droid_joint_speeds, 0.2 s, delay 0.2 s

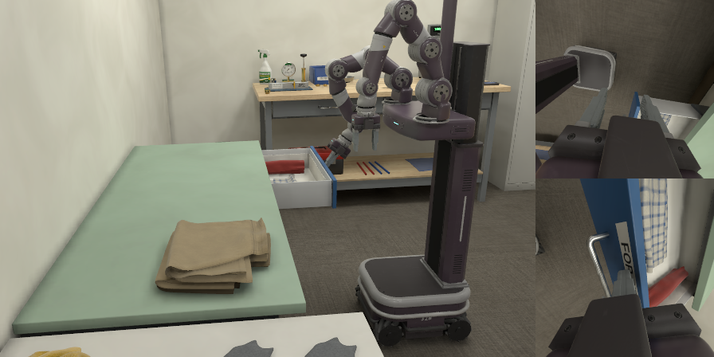R joints 1 52 44 112 0 -64 -90, 376 -191 96, 59 0 -81, 81 0 59, 0. L joints 7 18 9 136 0 18 82, 317 220 289, -1 0 -100, 100 -1 -1, 60. Torso joints 712. Base. Camera 816 1897 759, -7 -94 -32, -100 9 -2

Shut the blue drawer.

[-0.04, 0.05, -0.08, -0.16, 0.05, 0.07, 0.02, 1.00, 0.00, 0.00, 0.00, 0.00, 0.00, 0.00, 0.00, 0.36, 0.000, 0.000, 0.000, 0.00]
